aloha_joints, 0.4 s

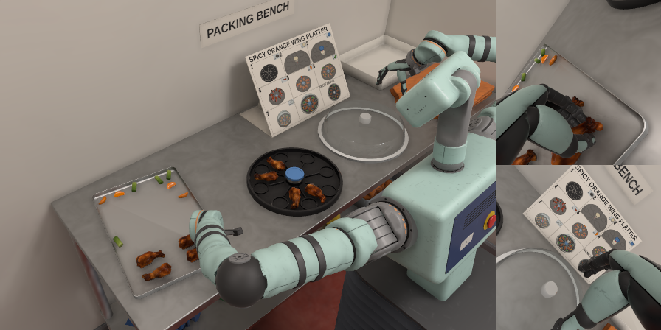R joints 53 114 -25 130 -108 74 -153, 423 -331 242, 0 0 -100, 100 0 0, 81, tips 13 -10 103, 18 89 104, 3 90 105. L joints 38 104 -52 116 92 -36 27, 439 407 26, -8 1 -100, -96 28 8, 14, tips 13 -27 104, 18 -53 105, 4 -54 105. Torso joints 208. Base. Camera -245 819 1024, 58 -48 -66, -64 -76 -1
[0.669, 1.812, -0.910, 2.021, 1.606, -0.622, 0.466, 0.18, 0.013, -0.027, 0.104, 0.018, -0.053, 0.105, 0.004, -0.054, 0.105, 0.927, 1.998, -0.442, 2.268, -1.884, 1.293, -2.666, 1.00, 0.013, -0.010, 0.103, 0.018, 0.089, 0.104, 0.003, 0.090, 0.105, 0.208, 0.000, 0.000, 0.000]

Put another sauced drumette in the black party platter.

[0.813, 1.739, -0.829, 2.140, 1.523, -0.953, 0.939, 0.00, 0.014, -0.036, 0.101, 0.017, -0.047, 0.103, 0.004, -0.051, 0.103, 0.927, 1.993, -0.441, 2.266, -1.888, 1.297, -2.668, 1.00, 0.013, -0.010, 0.103, 0.018, 0.089, 0.104, 0.003, 0.090, 0.105, 0.208, 0.000, 0.000, 0.000]
